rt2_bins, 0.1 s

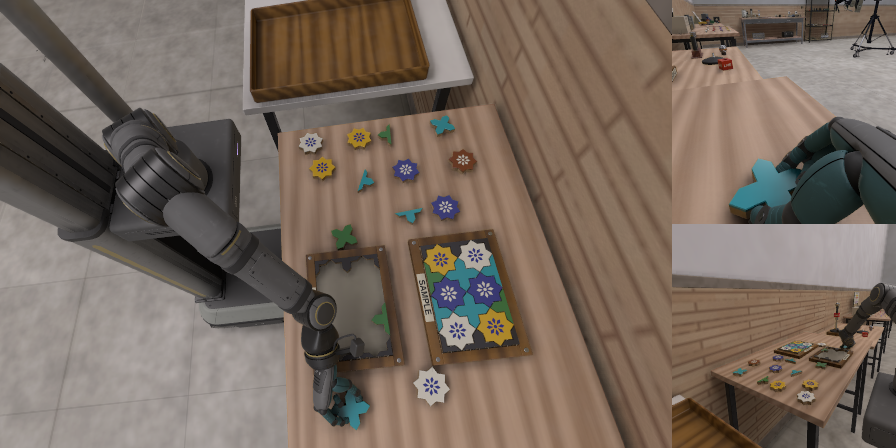R 405 -513 864, 54 -46 -71, -65 -76 0, 20, tips 13 15 104, 13 58 105, 5 37 61. Base. Camera 445 -450 1586, -4 41 -91, 99 -9 -8

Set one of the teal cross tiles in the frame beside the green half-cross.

0 128 128 133 128 128 128 240 128 129 128 128 128 128 128 128 127 128 128 128
